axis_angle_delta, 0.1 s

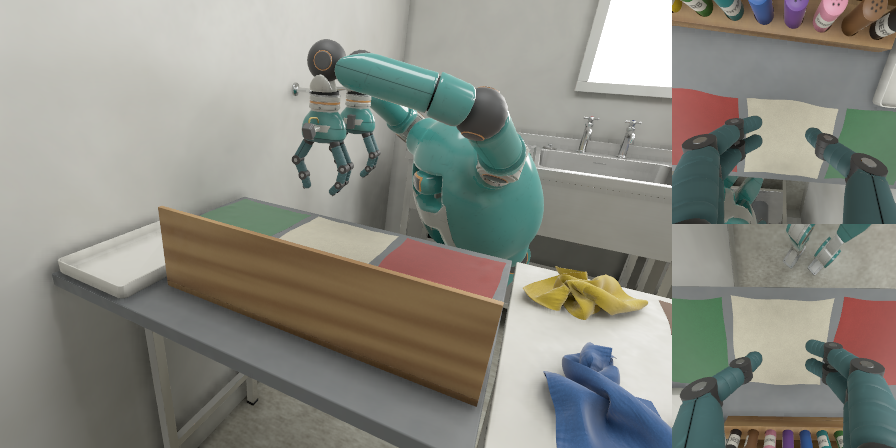R 462 137 183, 0 -1 -100, -73 68 -1, 47, tips 0 -33 146, 12 32 147, -12 31 147. L 591 281 191, 1 0 -100, 73 -68 0, 47, tips 0 32 145, 12 -32 147, -12 -32 146. Base. Camera 831 1015 425, -33 -86 -38, -94 33 5

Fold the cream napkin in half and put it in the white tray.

right position: 0.2 0.1 -0.1; rotation: -0.83 0.55 -0.07 0.2; gripper: 4.8; thumb: 0.0 0.0 0.0; index: 0.0 0.0 0.0; middle: 0.0 0.0 0.0
left position: 0.2 0.1 -0.1; rotation: -0.99 0.07 0.08 0.1; gripper: 4.7; thumb: 0.0 0.0 0.0; index: 0.0 0.0 0.0; middle: 0.0 0.0 0.0
base: -2.7 0.5 -3.7
